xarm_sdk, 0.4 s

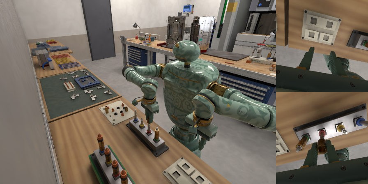R 444 49 155, 1 1 -100, -8 -100 -1, 23. L 424 339 209, 0 -1 -100, 1 -100 1, 40. Base. Camera 865 565 700, -49 -73 -48, -82 57 -2
right.set_servo_cartesian([443.9, 49.1, 154.6, -179.6, -0.4, -4.3])
right.set_gripper_position(174)
left.set_servo_cartesian([423.8, 339.2, 208.6, 179.5, 0.1, 0.4])
left.set_gripper_position(312)
base.move(0.0, 0.0, 0.0)

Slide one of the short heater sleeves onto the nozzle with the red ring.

right.set_servo_cartesian([445.0, 47.7, 141.4, -179.6, -0.4, -4.3])
right.set_gripper_position(0)
base.move(0.1, 0.0, 0.0)
